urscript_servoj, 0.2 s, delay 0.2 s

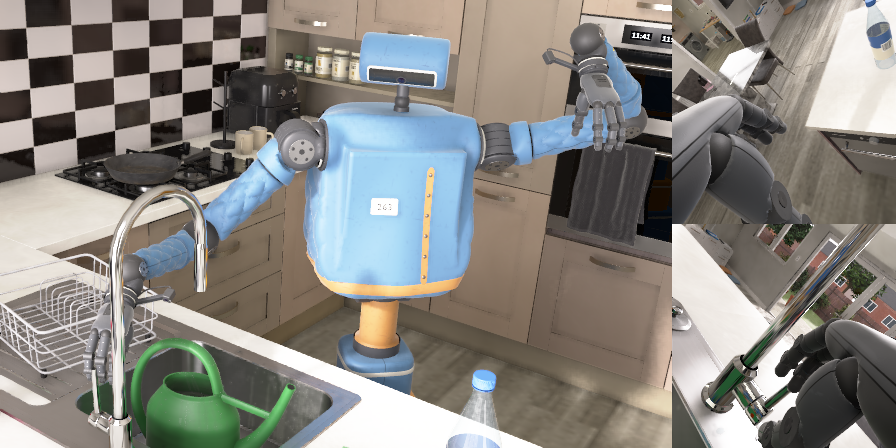R joints -3 42 31 81 55 -42 -20, 455 -665 124, 37 -11 -92, 89 -24 39, 43, tips 16 15 123, 26 78 125, 6 71 124, -15 78 121. L joints 131 68 -71 118 101 -108 52, 335 327 565, 0 0 -100, -100 0 0, 96, tips 17 13 122, 29 -106 123, 6 -107 125, -18 -107 121. Torso joints 528. Camera 1851 -603 935, -91 23 -34, 22 97 7
servoj([-0.0534, 0.7384, 0.5344, 1.4181, 0.9676, -0.7320, -0.3525]) # right
rq_move(140) # right
set_thumb([0.016, 0.015, 0.123]) # right
set_index([0.026, 0.078, 0.125]) # right
set_middle([0.006, 0.071, 0.124]) # right
set_ring([-0.015, 0.078, 0.121]) # right
servoj([2.2780, 1.1907, -1.2474, 2.0559, 1.7619, -1.8853, 0.8992]) # left
rq_move(0) # left
set_thumb([0.017, 0.013, 0.122]) # left
set_index([0.029, -0.106, 0.123]) # left
set_middle([0.006, -0.107, 0.125]) # left
set_ring([-0.018, -0.107, 0.121]) # left
set_torso([0.528])

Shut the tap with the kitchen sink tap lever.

servoj([-0.0668, 0.7418, 0.5545, 1.4544, 0.9357, -0.7655, -0.2933]) # right
rq_move(113) # right
set_thumb([0.017, 0.015, 0.123]) # right
set_index([0.027, 0.078, 0.125]) # right
set_middle([0.006, 0.094, 0.125]) # right
servoj([2.2779, 1.1884, -1.2481, 2.0556, 1.7613, -1.8850, 0.9003]) # left
